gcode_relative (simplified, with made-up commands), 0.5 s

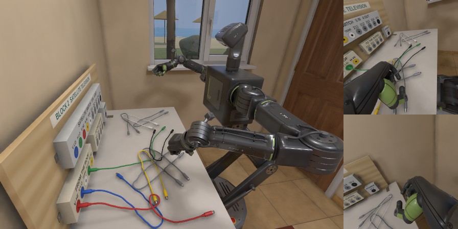R 348 -440 259, 52 63 -57, 77 -64 0, 9, tips 18 29 106, 18 64 108, 6 43 75, -10 40 66, -21 39 59. L 320 249 112, -28 -25 -93, -66 75 0, 10, tips 18 -29 106, 18 -65 108, 7 -44 74, -10 -41 66, -22 -39 59. Base. Camera 495 800 574, -19 -87 -45, -98 20 3

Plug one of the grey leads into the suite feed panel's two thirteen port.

T1 G91 G1 X-1.3 Y-1.2 Z-0.1 A0.1 B-0.1 C0.0 S9.9
T2 G91 G1 X-1.4 Y-1.0 Z0.8 A0.1 B-0.1 C0.0 S10.1
M100 (base) -31.5 -89.3 -0.1
